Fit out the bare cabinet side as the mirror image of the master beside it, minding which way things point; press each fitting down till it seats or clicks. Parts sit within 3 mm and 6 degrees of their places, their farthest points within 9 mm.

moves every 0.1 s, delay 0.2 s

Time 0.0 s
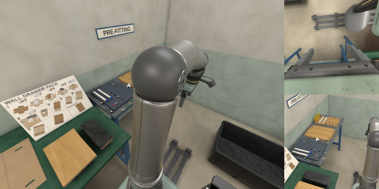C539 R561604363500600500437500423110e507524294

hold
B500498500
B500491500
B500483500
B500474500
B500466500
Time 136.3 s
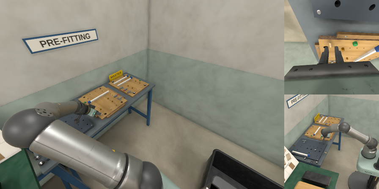C539 R416662390528582550413500549017e426562291

hold
R501504500
R502508501
R503510502
R503509502500501500500
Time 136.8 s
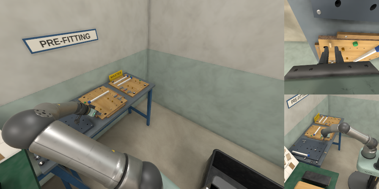C539 R416662390528582550413500548017e426562292

R502507502
R501505502
R501504501
hold
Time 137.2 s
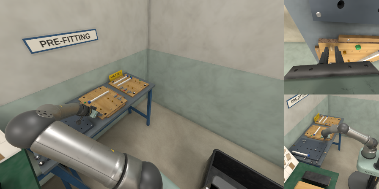C539 R417666391529582550413500549017e425565293

hold
R500500500500500500483
hold
hold
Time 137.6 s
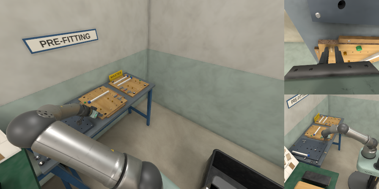C539 R417667391529582550413500549017e424565293

hold
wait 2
R499494501501501502500
R497489505502503504500
R490486515505508512500
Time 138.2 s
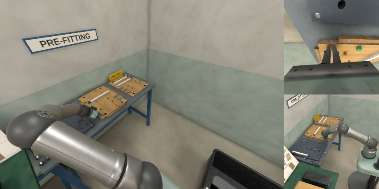C539 R417666391528582550413499550006e425564293

R482486526508514520500
R478488531509517525500
R477492532508518526500
R477494532507517527500
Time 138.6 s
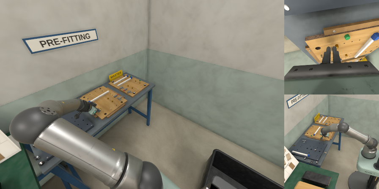C539 R410661401516582554428472563006e426564297

R477496532505517527500
R478496531504517527500
R478497531503517528500
R478497531501517528500
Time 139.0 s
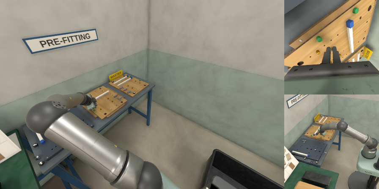C539 R402659413501581559459447574006e427565304

R477498532500516528500
R477499532499515528500
R478499531498515528500
R478499531496515529500
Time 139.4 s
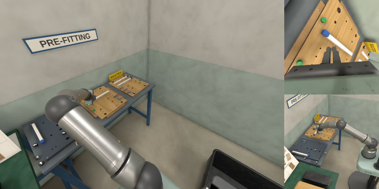C539 R391657429481576562510438578006e432570319

R477500531495515529500
R477501532493514529500
R477502532492513529500
R478503532491512529500
